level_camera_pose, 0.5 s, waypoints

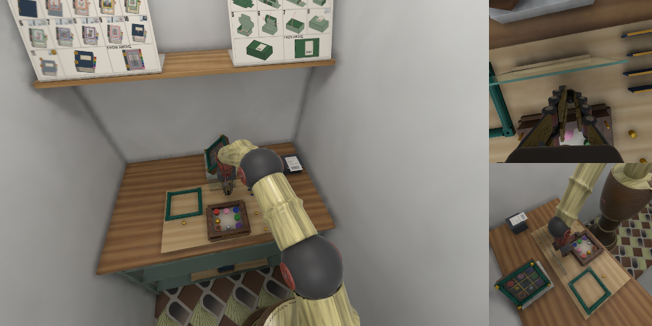R -87 907 618, 0 100 0, 100 0 6, 12. Base. Camera 988, 0 74 67, 100 0 0
R478727404500600500600500506012 B500500500

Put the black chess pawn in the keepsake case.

R479721375500600499600500506008
